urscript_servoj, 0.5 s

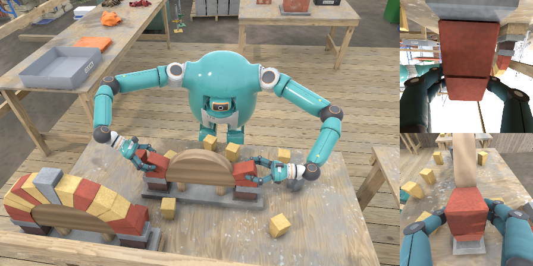R joints 85 86 -68 86 152 -67 4, 527 -245 967, 1 82 -57, 100 -1 1, 54, tips 0 -35 145, 12 36 147, -12 36 147. L joints 71 74 -60 86 -6 61 -13, 527 156 965, 0 -99 -10, 100 0 1, 54, tips 0 36 145, 12 -35 146, -12 -35 146. Torso joints 418. Base. Camera 1215 91 1795, -72 -14 -68, -15 99 -4
servoj([1.4893, 1.4967, -1.1847, 1.5024, 2.6533, -1.1746, 0.0759]) # right
rq_move(146) # right
set_thumb([0.000, -0.035, 0.145]) # right
set_index([0.012, 0.036, 0.147]) # right
set_middle([-0.012, 0.036, 0.147]) # right
servoj([1.2358, 1.2912, -1.0385, 1.4950, -0.0962, 1.0708, -0.2283]) # left
rq_move(146) # left
set_thumb([0.000, 0.036, 0.145]) # left
set_index([0.012, -0.035, 0.146]) # left
set_middle([-0.012, -0.035, 0.146]) # left
set_torso([0.418])
set_base([0.000, 0.000, 0.0000])

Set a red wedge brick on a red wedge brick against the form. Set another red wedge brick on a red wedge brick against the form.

servoj([1.4935, 1.5138, -1.1687, 1.4485, 2.6642, -1.2467, 0.0632]) # right
rq_move(100) # right
set_thumb([0.000, -0.048, 0.145]) # right
set_index([0.012, 0.047, 0.147]) # right
set_middle([-0.012, 0.047, 0.147]) # right
servoj([1.2445, 1.3330, -1.0435, 1.4329, -0.1040, 1.1624, -0.2331]) # left
rq_move(100) # left
set_thumb([0.000, 0.048, 0.145]) # left
set_index([0.012, -0.046, 0.146]) # left
set_middle([-0.012, -0.046, 0.146]) # left
